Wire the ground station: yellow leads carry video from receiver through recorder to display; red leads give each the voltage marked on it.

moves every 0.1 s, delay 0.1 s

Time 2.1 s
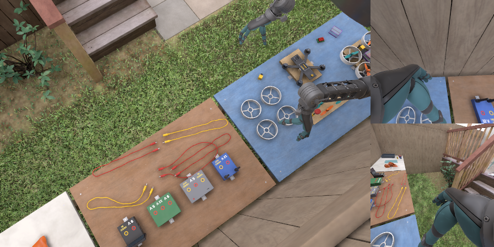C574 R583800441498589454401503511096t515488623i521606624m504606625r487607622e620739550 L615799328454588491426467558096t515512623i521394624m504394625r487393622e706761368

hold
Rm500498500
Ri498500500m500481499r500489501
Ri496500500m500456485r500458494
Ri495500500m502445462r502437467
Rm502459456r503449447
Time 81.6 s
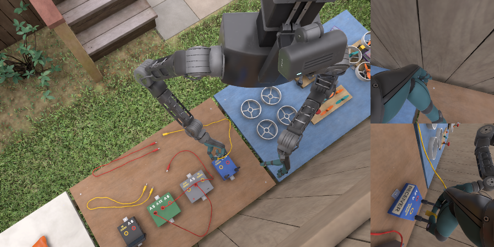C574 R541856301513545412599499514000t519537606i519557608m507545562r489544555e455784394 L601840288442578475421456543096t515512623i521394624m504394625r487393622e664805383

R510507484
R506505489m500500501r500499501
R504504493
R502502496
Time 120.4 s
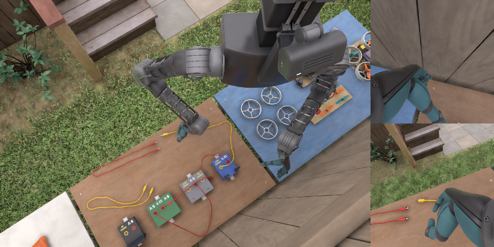C574 R484861335449570450496556583010t517529606i517565608m506543574r490540566e453782393 L601840288442578475421456543096t515512623i521394624m504394625r487393622e664805383

R481509509527489503500e501504487
R484511509528489501500e503506485
R487513507526491500500e504508485
R489515505522493499500e507510486
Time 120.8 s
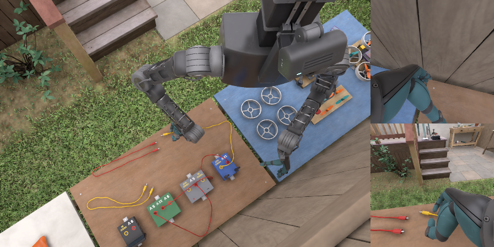C574 R477866340453584473480520596010t517529606i517565608m506543574r490540566e453783387 L601840288442578475421456543096t515512623i521394624m504394625r487393622e664804383

R492517503516495499500
R493517502510497499500
R495516501
R496513500
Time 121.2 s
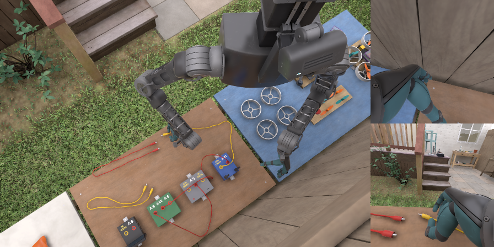C574 R474872342456589487474501597010t517529606i517565608m506543574r490540566e456787382 L601840288442578475421456543096t515512623i521394624m504394625r487393622e664805383

R498509500500500500500
R499505500
R499503499
hold
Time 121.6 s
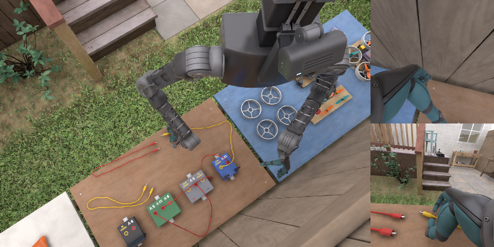C574 R473877342456589488474500596010t517529606i517565608m506543574r490540566e457788382 L601840288442578475421456543096t515512623i521394624m504394625r487393622e664805383

R500501500
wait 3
R497501502
R494503504
R491507507
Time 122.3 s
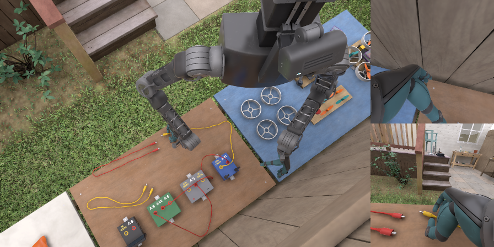C574 R472877342456589488474500596010t517529606i517565608m506543574r490540566e457788382 L601840288442578475421456543096t515512623i521394624m504394625r487393622e664805383

R491511507
R493513506
R496514503
R498512501
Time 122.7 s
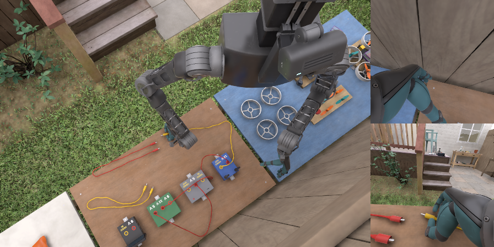C574 R468881345456589488474500596010t517529606i517565608m506543574r490540566e457788383 L601840288442578475421456543096t515512623i521394624m504394625r487393622e664805383

R500509500
R500506501
R500505501
Rt500501500i500498499r500500499
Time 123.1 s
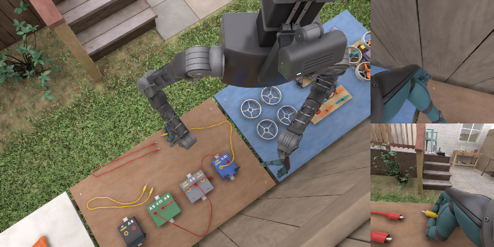C574 R468885345456589488474500596010t518530605i518565607m506543574r490540566e458789382 L601839288442578475421456543096t515512623i521394624m504394625r487393622e664805383

Rt500504499i501495498m500500497r500500497
Rt500508498i501491497
Rt500508498m500500497r500500497
Rt499505500i500496500m500500497r500500497
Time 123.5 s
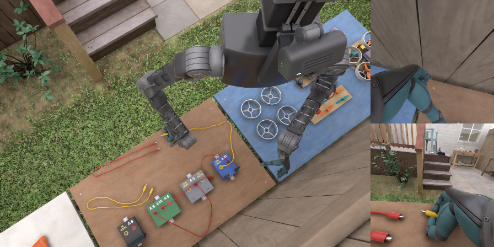C574 R468885345456589488474500596004t519533604i518561605m506543572r490541564e458789382 L601840288442578475421456543096t515512623i521394624m504394625r487393622e664805383

Rt499499502i500501502m500500497
Rt498495503i499504503m500500497r500500497
Rr500501498
Rt499497502i499503502m500500501r500500501
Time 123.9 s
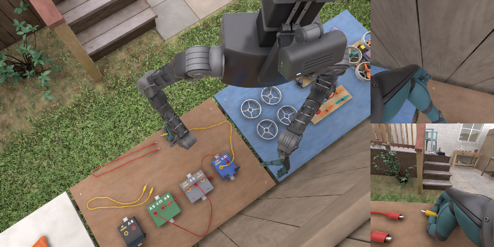C574 R468885345456589488474500596001t519535604i519559605m506543568r490541561e458789382 L601840288442578475422456543096t515512623i521394624m504394625r487393622e664805383

Rt499500501i500500501m500500501r500500501
Rm500501499r500501500
Rt499501501i500499501r500501498
Rm500500497r500501498
Rt499502501i500498501m500500498r500501498
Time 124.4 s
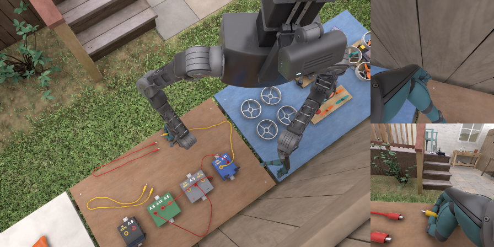C574 R468885345456589488474500596002t519535604i519560606m506544567r490542560e458789382 L601840288442578475422456543096t515512623i521394624m504394625r487393622e664805383

hold
Rt499504499i500495499r500500499
R500500500t500513494i502488494m500500501r500499501
R501496500t502522487i504480488r500499500
R501490499t503525483i505478484m500500499r500500499
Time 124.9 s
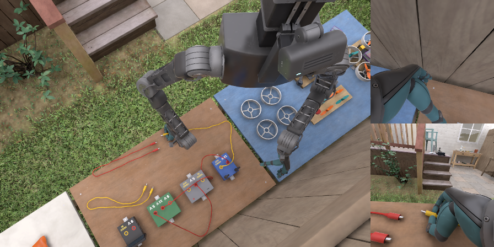C574 R468885345456589488474500596000t518536604i519558606m506544565r490542558e458789382 L601840288442578475421456543096t515512623i521394624m504394625r487393622e664805383

R501484499499500500500t503522485i505479485m500501497r500501498
R501480498496501499500t502518489i504482489m500500497r500501498
R503478497492503498500t502514492i503485492m500500497r500501498e489487509
R506476494487505497500t501511494i502488493m500501498r500501498
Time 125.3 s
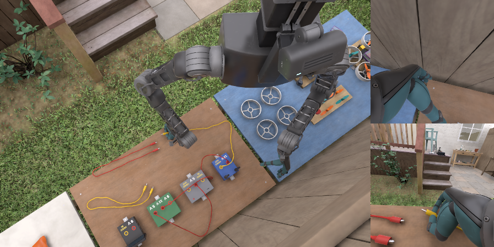C574 R469879344457589486474503597000t518538605i518558607m506545563r490543557e455786383 L601839288442578475422456543096t515512623i521394624m504394625r487393622e664805383

R508476492483507496500t502513493i503487492m500501499
R510477489480509494500t501511494i502488493
R512478486478511492500m500500501
R514481485477512491500r500500501
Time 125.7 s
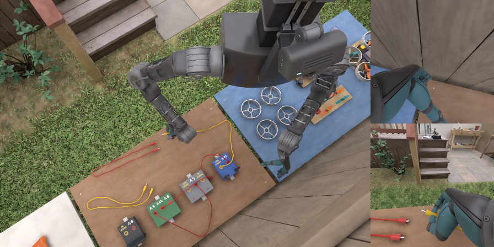C574 R471870341459587472482523596000t518537605i518558607m506545562r490544555e449778388 L601840288442578475422456543096t515512623i521394624m504394625r487393622e665805383

R515484485478512490500e491483515
R516486484478513489500e494485516
R516487483479513488500e495486515
R516489482480513486500e498488515
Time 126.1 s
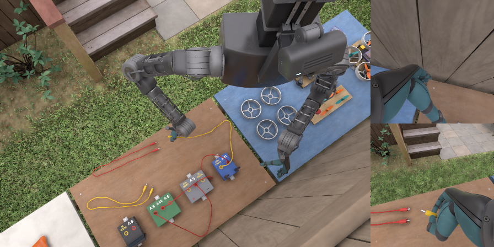C574 R478861333463578449507557582000t518537605i518558607m506545562r490544556e445770394 L601840288442578475422456543096t515512623i521394624m504394625r487393622e665805383

R516490482480513485500
R517491482481514484500t502515491i503485491
R518493481482514484500t503517489i504483489
R518494480483513483500
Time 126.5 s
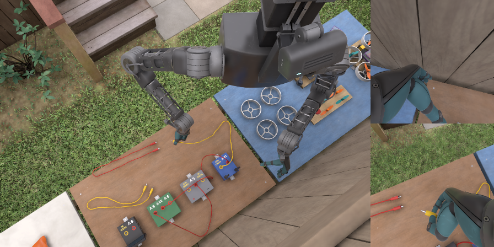C574 R485856324467568435536573558000t518537605i519558607m506545562r490544556e445766401 L601840288442578475422456543096t515512623i521394624m504394625r487393622e665805383

R518495480484512481500e514506522
R517495480485512480500t502520487i504481486
R517496479486512480500t503522485i505479484
R518497479487511479500t504524482i506477482
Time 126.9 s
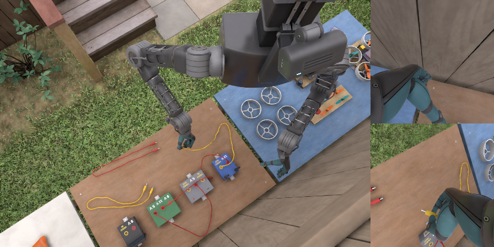C574 R493853315471560425564570531000t518537605i518558607m506545562r490544556e450769410 L601840288442578475422456543096t515512623i521394624m504394625r487393622e664805383

R519498478487510478500t504525481i506476481
R519499477488510477500
R519500476489509477500
R519502475490507476500
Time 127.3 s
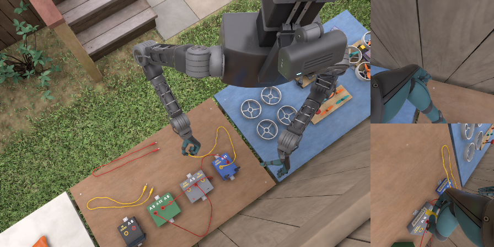C574 R501852306476553419586550507000t519538605i518558607m506545562r490544556e456774413 L601840288442578475421456543096t515512623i521394624m504394625r487393622e664805383

R520503473491506476500t503522484i506478483
R520505470492505477500t503525481i506476480
R520507469493504479500
R517509469495503485500
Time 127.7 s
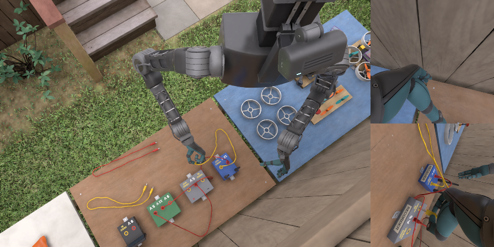C574 R509853294485548414598518493000t519538605i518558607m506545562r490544556e454778403 L601840288442578475421456543096t515512623i521394624m504394625r487393622e664805383

R515510471497501492500
R514509476499500496500t504526480i506474480
R511507481
R507506486t504525482i506475482
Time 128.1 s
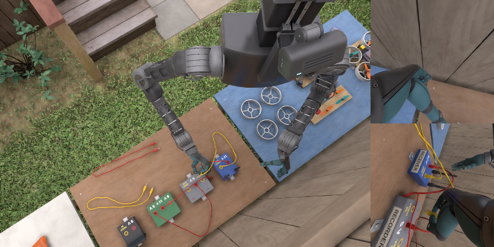C574 R516857281490545411599502490000t518538605i518558607m506545562r490544556e455784389 L601840288442578475421456543096t515512623i521394624m504394625r487393622e664805383

R505504491t503522485i505478485m500500499r500500499
R503502494t502518489i504481489m500501498r500501498
R501502497t501514492i503485492
Rt501513492i503486492
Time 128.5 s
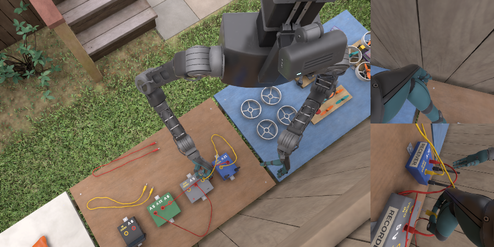C574 R518859277490546412599502490000t518538606i518558608m506546562r490544555e457787385 L601840288442578475421456543096t515512623i521394624m504394625r487393622e664805383

R500500499m500499501r500500501
hold
hold
hold
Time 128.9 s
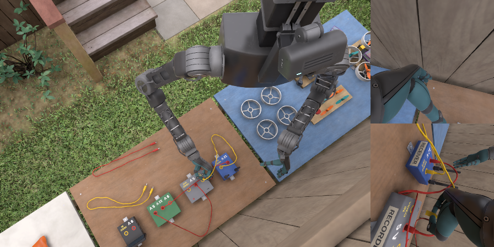C574 R518859276490546412599502490000t518537606i518558608m506545561r490544555e457787384 L601840288442578475421456543096t515512623i521394624m504394625r487393622e664805383

R500502500498500500500
R500505500497500500500
R500506500496500500500
R499506500495500499500
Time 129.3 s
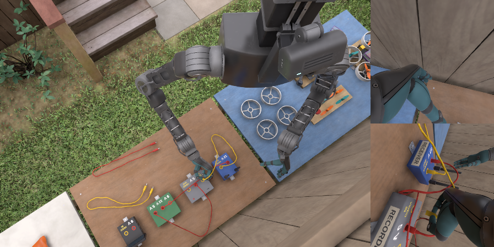C574 R518860276490544411599502490000t518537606i518558608m506545562r490544555e457788384 L601840288442578475421456543096t515512623i521394624m504394625r487393622e664805383

R499507500494500499500
R499507500494500500500
R500506500495500499500
R500505500496500499500
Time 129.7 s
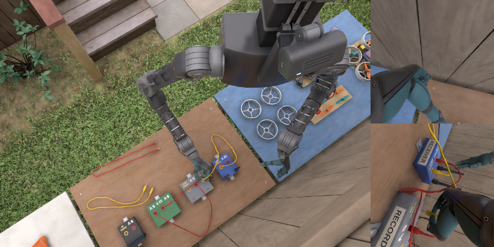C574 R518862276491536407600500490000t518537606i518558608m506545562r490544555e458789382 L601840288442578475421456543096t515512623i521394624m504394625r487393622e664805383

R499504500497500500500
Re500501497
R500501500
hold
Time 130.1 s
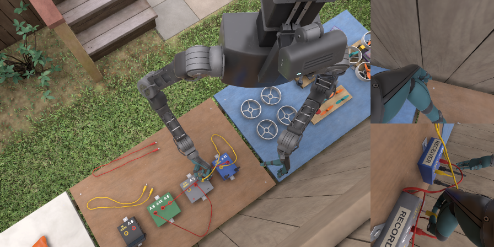C574 R518864276491532406600499490000t518537606i518558608m506545562r490544555e459789381 L601840288442578475421456543096t515512623i521394624m504394625r487393622e664805383

hold
hold
hold
R500501500499500499500
R500502500498500499500
